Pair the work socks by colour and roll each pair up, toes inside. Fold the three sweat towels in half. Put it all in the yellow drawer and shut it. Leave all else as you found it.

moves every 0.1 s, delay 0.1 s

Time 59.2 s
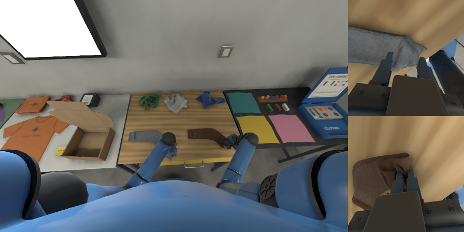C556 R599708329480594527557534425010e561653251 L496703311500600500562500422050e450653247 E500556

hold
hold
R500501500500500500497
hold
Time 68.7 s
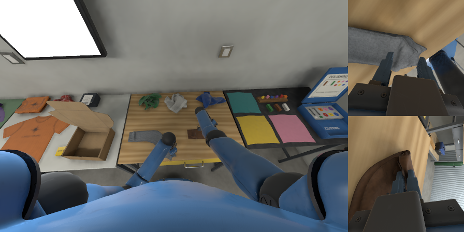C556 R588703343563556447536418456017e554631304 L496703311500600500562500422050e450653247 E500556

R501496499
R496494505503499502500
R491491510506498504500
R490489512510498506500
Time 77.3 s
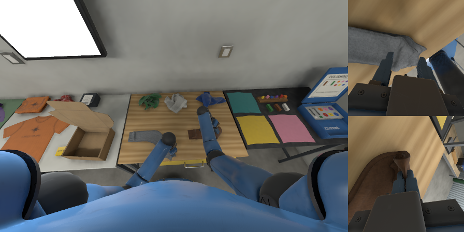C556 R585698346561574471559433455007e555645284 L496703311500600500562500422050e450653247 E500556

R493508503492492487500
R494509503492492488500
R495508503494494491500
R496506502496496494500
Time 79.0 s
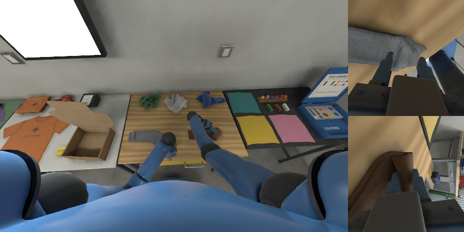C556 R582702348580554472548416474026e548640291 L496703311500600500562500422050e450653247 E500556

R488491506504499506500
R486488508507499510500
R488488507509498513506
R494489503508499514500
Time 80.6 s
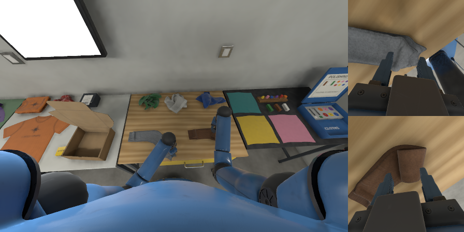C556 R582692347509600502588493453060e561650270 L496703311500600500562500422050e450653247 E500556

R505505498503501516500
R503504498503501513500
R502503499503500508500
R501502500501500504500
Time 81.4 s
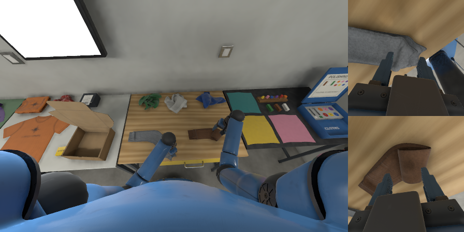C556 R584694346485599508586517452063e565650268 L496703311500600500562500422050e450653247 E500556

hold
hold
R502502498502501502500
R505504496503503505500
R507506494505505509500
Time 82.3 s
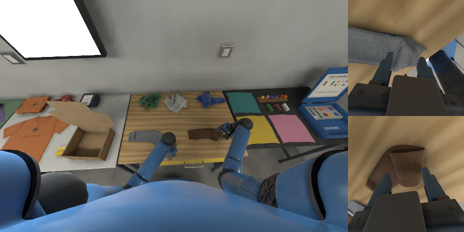C556 R587699344469593522576538447063e566651263 L496703311500600500562500422050e450653247 E500556

R499510501502502504500
R497511502
R495511503
R495508503
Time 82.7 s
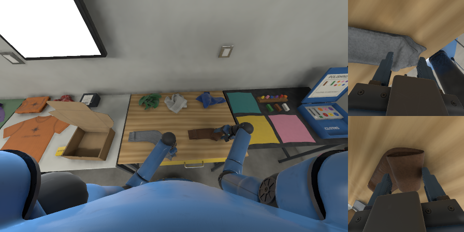C556 R587703344465590526572544446063e566651261 L496703311500600500562500422050e450653247 E500556

R496506503
hold
hold
hold
R500501500500500500489
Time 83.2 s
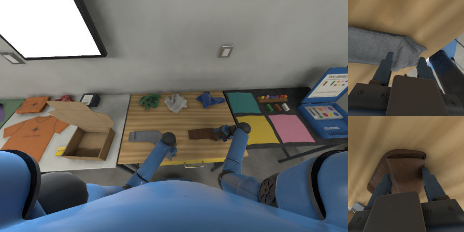C556 R586705346465590526572543446063e566651261 L496703311500600500562500422050e450653247 E500556

hold
hold
R499500500
hold
hold
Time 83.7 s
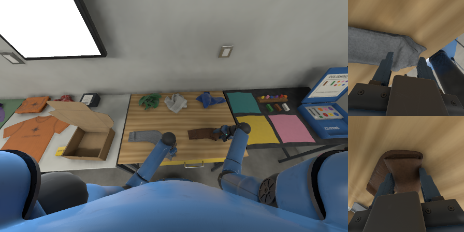C556 R585706345465590526572543446052e566651261 L496703311500600500562500422050e450653247 E500556

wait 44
R500500500500500500490
hold
hold
hold
R500500500500500500492
hold
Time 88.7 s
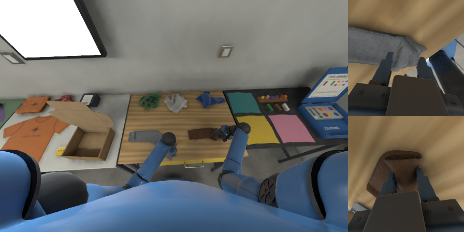C556 R585706345465590526572543446039e566651261 L496703311500600500562500422050e450653247 E500556

R500499500500500500490
R500499500500500500490
hold
hold
R500500500500500500490
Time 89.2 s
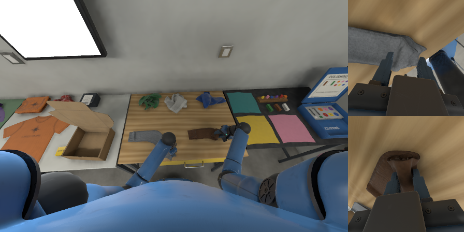C556 R586706345465590526572543446029e566651261 L496703311500600500562500422050e450653247 E500556

hold
hold
hold
R500500500500500500490
hold
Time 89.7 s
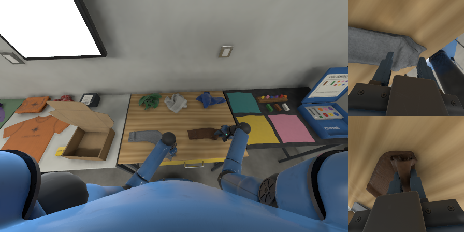C556 R586706346465590526572543446020e566651261 L496703311500600500562500422050e450653247 E500556

R500500500500500500494
R500500500500500500494
R500500500500500500494
R500500499500500500494
R500500499500500500495
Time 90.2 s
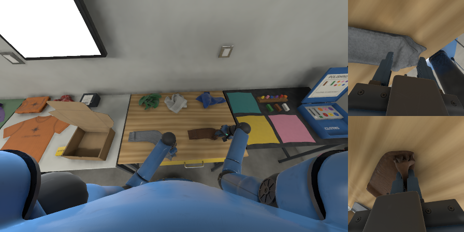C556 R586705346465590526572543446011e566651261 L496703311500600500562500422050e450653247 E500556

hold
hold
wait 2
R499497500498500497500
R499494501496500493500
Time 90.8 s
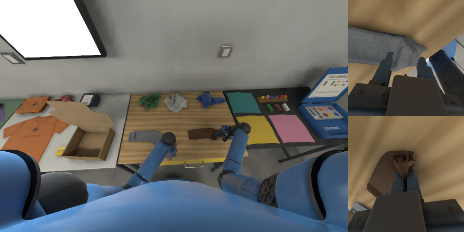C556 R586705345466590525573543446011e566651261 L496703311500600500562500422050e450653247 E500556

R498490501493499490500
R497487501491499487500
R496488501490499486500
R496491501491498486500
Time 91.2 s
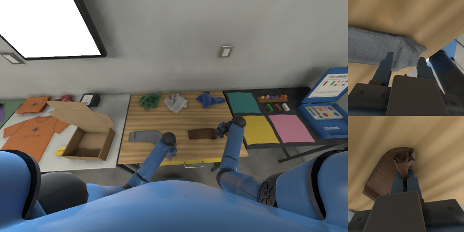C556 R584701346482597514579523443011e565651263 L496703311500600500562500422050e450653247 E500556

R496493501491497485500
R495495501492496485500
R493497501492495486500
R492498502492494486500
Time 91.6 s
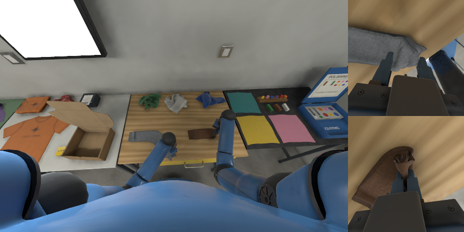C556 R582698346506600500584495447011e562650269 L496703311500600500562500422050e450653247 E500556

R492498502493493485500
R492498502493493485500
R491498502493493486500
R491497502493493486500
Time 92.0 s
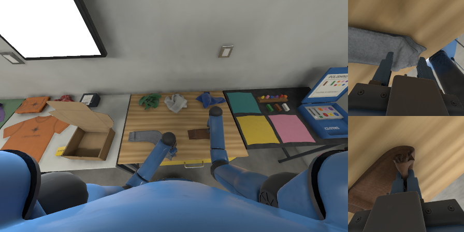C556 R578697347528595490586470458010e558649274 L496703311500600500562500422050e450653247 E500556

R492498501494493486500
R492499501495492486500
R492500502496491486500
R492502502496490486500
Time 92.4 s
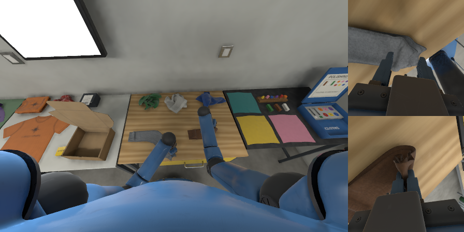C556 R575697348550586488581449471010e553648276 L496703311500600500562500422050e450653247 E500556

R491503501496490486500
R491504501497491486500
R492505502497491486500
R492506502497490486500
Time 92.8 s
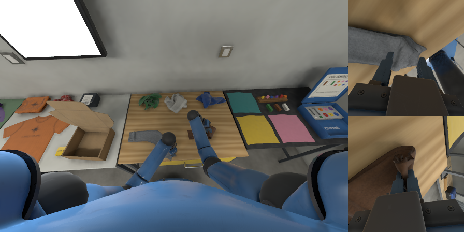C556 R571698349566574491573433484010e550648276 L496703311500600500562500422050e450653247 E500556

R492507502497491486500
R493509502498491486500
R494508501499493489500
R496507500499495492500
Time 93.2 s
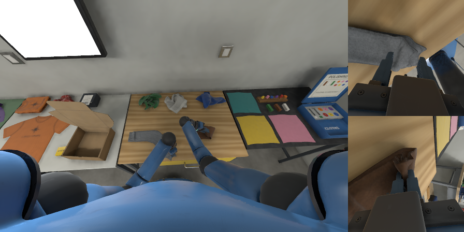C556 R568702350581558499558419496010e546647277 L496703311500600500562500422050e450653247 E500556

hold
hold
hold
hold
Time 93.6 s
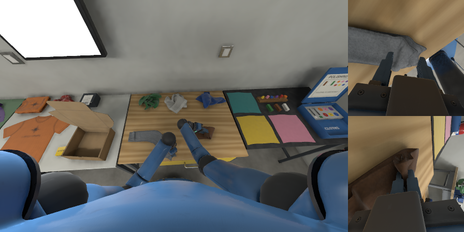C556 R567703350584554501555416498010e544646278 L496703311500600500562500422050e450653247 E500556

R501498500500500499510
R502497500500500499512
R502496500
R503496499500500500513
R503496499
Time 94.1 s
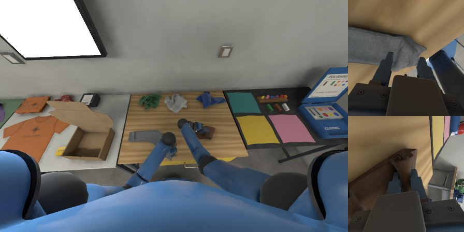C556 R568702350584554501554416498029e545647277 L496703311500600500562500422050e450653247 E500556

R501496500500500501500
R494493500501500504500
R487491500501499507500
R484489500502498511500
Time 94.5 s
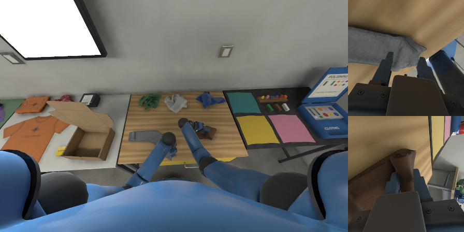C556 R567700350583556502556417497030e545647276 L496703311500600500562500422050e450653247 E500556

R486487500502498515506
R493488500501499517500
R500490501500500517511
R504491500499501517500
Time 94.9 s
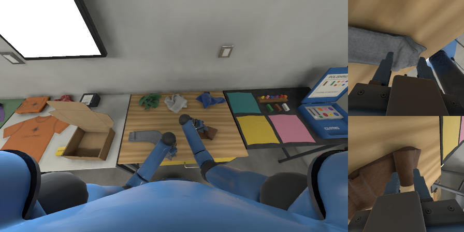C556 R562695350569572505573431497030e548649272 L496703311500600500562500422050e450653247 E500556

R506492500499501516516
R506493500499500516500
R506495500500500517505
R506497499500500517500
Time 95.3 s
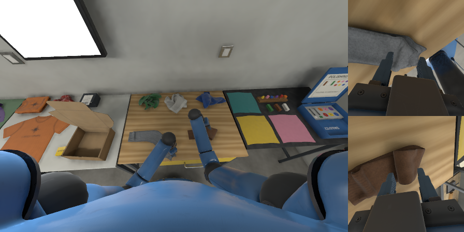C556 R564691350548588504588452497046e551650270 L496703311500600500562500422050e450653247 E500556

R506499499499500517505
R505501500499500517500
R505502501499500516505
R505502500498500516500
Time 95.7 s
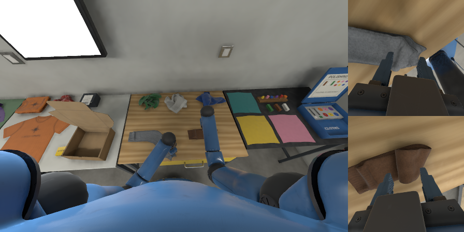C556 R567691350520598503598480497061e557650270 L496703311500600500562500422050e450653247 E500556

R504503500498499517504
R504504500499499517500
R505504500499500516503
R504504500499500513500
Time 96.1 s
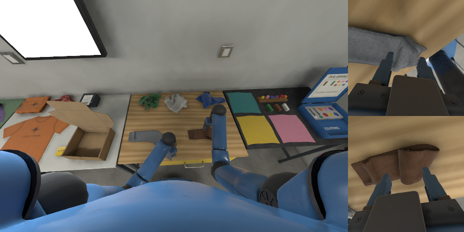C556 R568692350497600501600503499065e560649272 L496703311500600500562500422050e450653247 E500556

R503503500499500509500
hold
R500500500500500501500
hold
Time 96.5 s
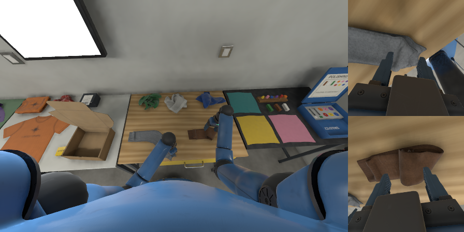C556 R570694350483599500599517498068e563649273 L496703311500600500562500422050e450653247 E500556

R500500499
hold
hold
hold
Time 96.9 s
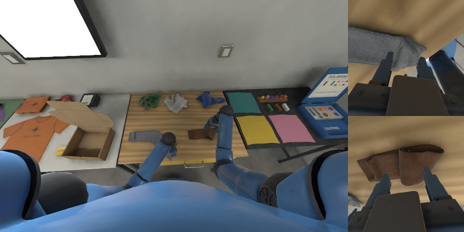C556 R570694350483599500599517498068e563649273 L496703311500600500562500422050e450653247 E500556

R500501500
hold
hold
hold
R504500497500502502500
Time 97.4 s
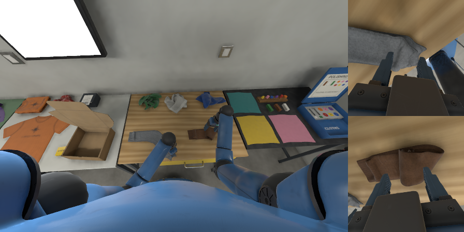C556 R570694350483599500599517498068e563649273 L496703311500600500562500422050e450653247 E500556

R509500495501506504500
R512501494502509506500
R514502493502511507500
R514503493502512508500
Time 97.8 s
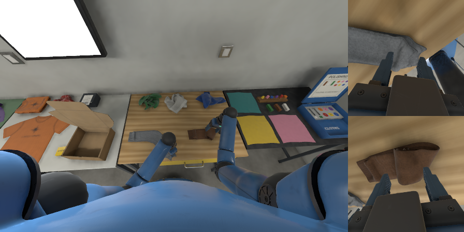C556 R573695348478597503597523491068e564649271 L496703311500600500562500422050e450653247 E500556

R512505494502513509500
R509505496502513509500
R507505498502512508500
R505506499502512508500
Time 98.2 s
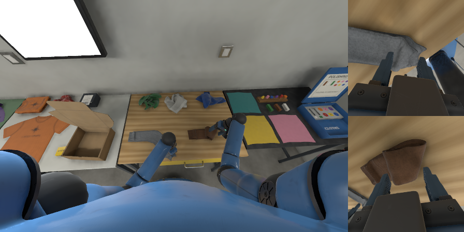C556 R578696346466593512590536473068e566650266 L496703311500600500562500422050e450653247 E500556

R503507499502512508497
R500507500501508505500
R498508501501504502500
R496510502501501501497
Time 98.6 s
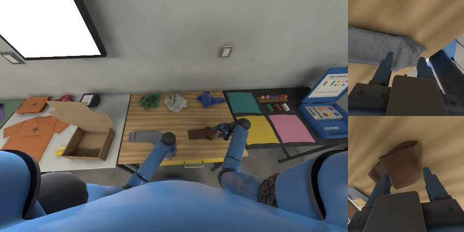C556 R580699346459589520580546461068e566651263 L496703311500600500562500422050e450653247 E500556

R495511502500500500497
R495509503
R495506502
R497503501
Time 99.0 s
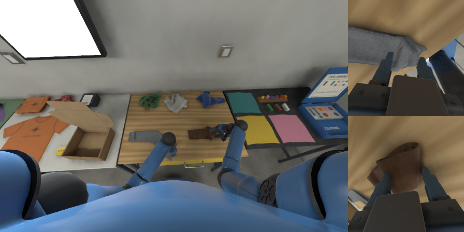C556 R578704346459589521579546460065e566651263 L496703311500600500562500422050e450653247 E500556

hold
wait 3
R500500500500500500490
R499500500500500500479
R499499501
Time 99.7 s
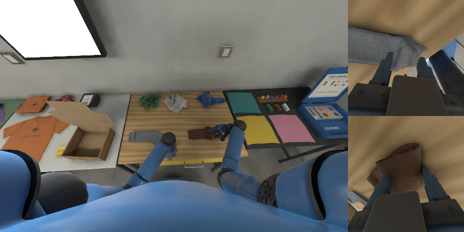C556 R577705347459589521579546460065e566651263 L496703311500600500562500422050e450653247 E500556

R499498501500500500468
hold
R498499500500500500490
R498499500500500500490
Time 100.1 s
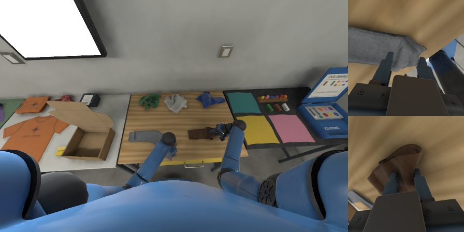C556 R576704347459589521579546460030e566651263 L496703311500600500562500422050e450653247 E500556

hold
R499500501500500500497
R499500501500500500490
R499499500500500500490
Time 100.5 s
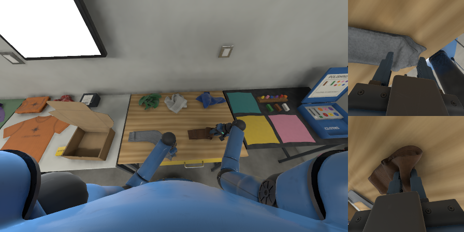C556 R576704348459589521579546460015e565651263 L496703311500600500562500422050e450653247 E500556

hold
hold
R500500500500500500494
R500500500500500500494
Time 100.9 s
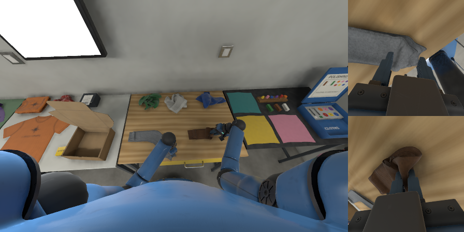C556 R576704347459589521579546460011e565651263 L496703311500600500562500422050e450653247 E500556

R500500500500500500495
R500500500500500500495
R500500500500500500495
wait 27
R499497500499499497500
R499493500497499493500
R498490500495499489500
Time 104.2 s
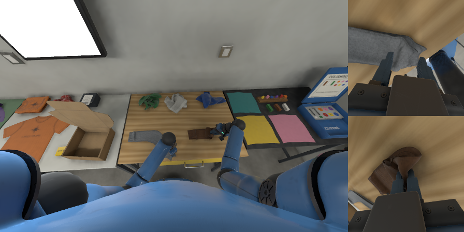C556 R576704348460590520580545460010e565651263 L496703311500600500562500422050e450653247 E500556

R496488500494499485500
R495488500493499484500
R495490500493499484500
R495493501494498484500
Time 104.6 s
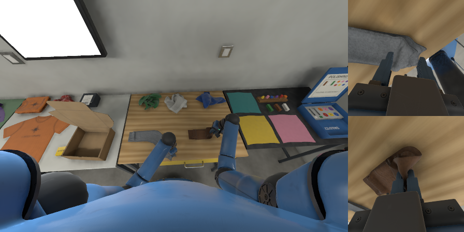C556 R574699347479597511588523458010e563651265 L496703311500600500562500422050e450653247 E500556

R495496501494496484500
R493497500494495484500
R492498500495494484500
R491498500495494484500
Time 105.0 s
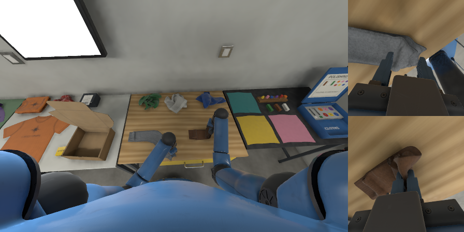C556 R572697348504600501592497462010e560650269 L496703311500600500562500422050e450653247 E500556

R491498500495494485500
R490498500495494485500
R490498500496494484500
R491498500496493484500
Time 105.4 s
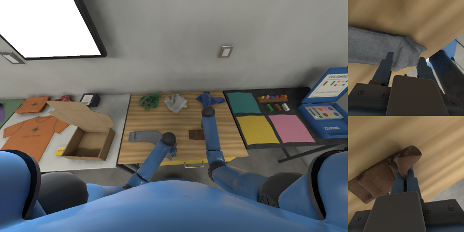C556 R567696348530595495591469473010e554649272 L496703311500600500562500422050e450653247 E500556

R491499500497492485500
R490500499498492485500
R490501499498491485500
R490503500498491485500
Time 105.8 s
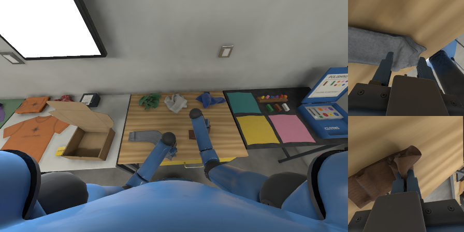C556 R563696348550586496585450484010e551649272 L496703311500600500562500422050e450653247 E500556

R490505500499491486500
R490506500499491486500
R491506500499491485500
R491508501500491485500
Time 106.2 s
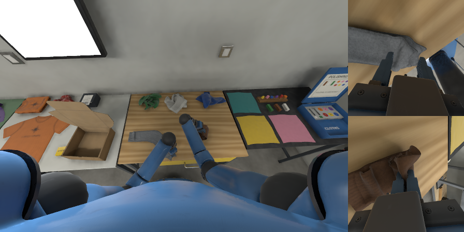C556 R559698348568573502573432496010e547649272 L496703311500600500562500422050e450653247 E500556

R491510500500491486500
R493509500500493489500
R496507500500496492500
R498504500500498496500
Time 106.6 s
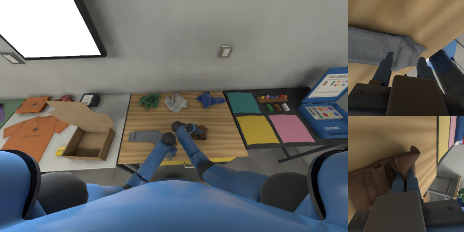C556 R555702348581557511557418505009e543648273 L496703311500600500562500422050e450653247 E500556

hold
hold
hold
hold
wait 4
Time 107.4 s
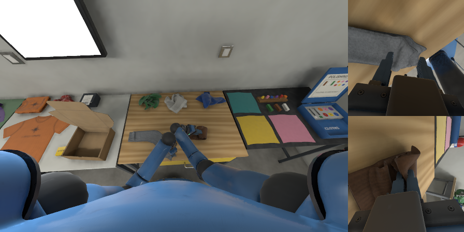C556 R555703348583554513554416505009e542648273 L496703311500600500562500422050e450653247 E500556

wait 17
R501498500500500500510
R502497500500500500513
R503496500
R503496500500500499521
R503496500
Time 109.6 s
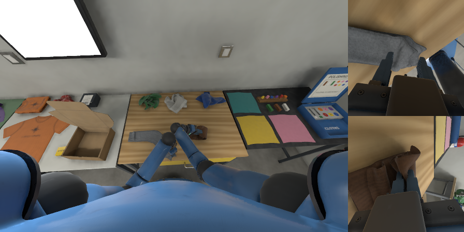C556 R555702348583554513554416505016e542648272 L496703311500600500562500422050e450653247 E500556

R501496500500500501500
R494493500500499504500
R487491499500499507500
R484489498500499511500
